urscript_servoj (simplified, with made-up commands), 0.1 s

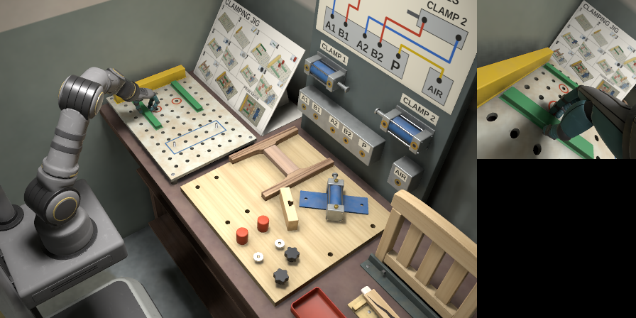R joints -15 32 36 101 -71 38 101, 464 334 54, 0 20 -98, 100 -5 -1, 22, tips 10 20 105, 17 54 106, 2 55 105. Torso joints 441. Base. Camera 10 -872 1078, 40 58 -71, 82 -57 0
servoj([-0.2558, 0.5512, 0.6311, 1.7610, -1.2349, 0.6547, 1.7705])
rq_move(185)
set_thumb([0.010, 0.020, 0.105])
set_index([0.017, 0.054, 0.106])
set_middle([0.002, 0.055, 0.105])
set_torso([0.441])
set_base([0.000, 0.000, 0.0000])

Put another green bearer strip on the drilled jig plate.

servoj([-0.2269, 0.5152, 0.6594, 1.7589, -1.1776, 0.6705, 1.7104])
rq_move(123)
set_thumb([0.012, 0.010, 0.104])
set_index([0.017, 0.068, 0.105])
set_middle([0.002, 0.068, 0.105])
